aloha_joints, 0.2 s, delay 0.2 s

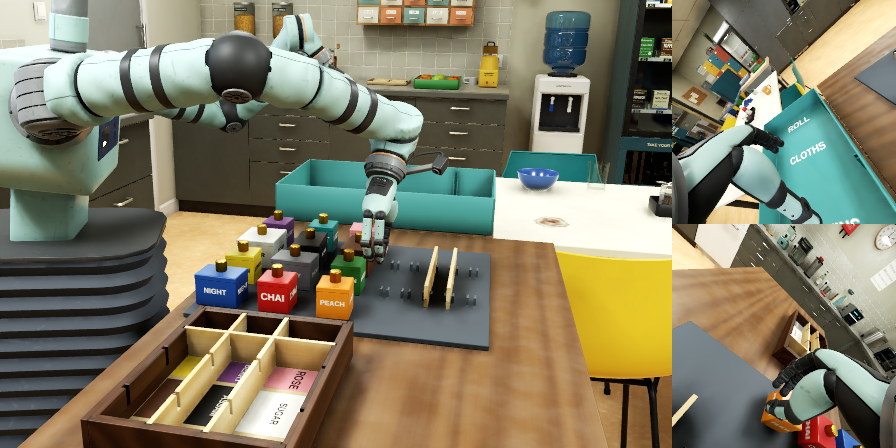R joints 102 51 -109 70 -126 126 -70, 548 -328 105, 0 -1 -100, -51 -86 1, 14, tips 13 26 105, 20 53 106, 5 52 105. L joints 61 45 -12 103 95 -136 85, 565 243 240, 0 0 -100, -100 0 0, 81, tips 13 10 103, 18 -89 104, 3 -90 105. Torso joints 242. Base. Camera 357 -1286 438, 12 95 -28, 99 -12 1
[1.071, 0.779, -0.218, 1.795, 1.653, -2.369, 1.482, 1.00, 0.013, 0.010, 0.103, 0.018, -0.089, 0.104, 0.003, -0.090, 0.105, 1.786, 0.888, -1.896, 1.220, -2.207, 2.195, -1.218, 0.17, 0.013, 0.026, 0.105, 0.020, 0.053, 0.106, 0.005, 0.052, 0.105, 0.242, 0.000, 0.000, 0.000]

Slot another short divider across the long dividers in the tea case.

[1.071, 0.779, -0.218, 1.794, 1.653, -2.369, 1.482, 1.00, 0.013, 0.010, 0.103, 0.018, -0.089, 0.104, 0.003, -0.090, 0.105, 1.810, 0.877, -1.880, 1.375, -2.327, 1.816, -1.477, 0.18, 0.013, 0.026, 0.105, 0.020, 0.053, 0.106, 0.005, 0.052, 0.105, 0.242, 0.000, 0.000, 0.000]
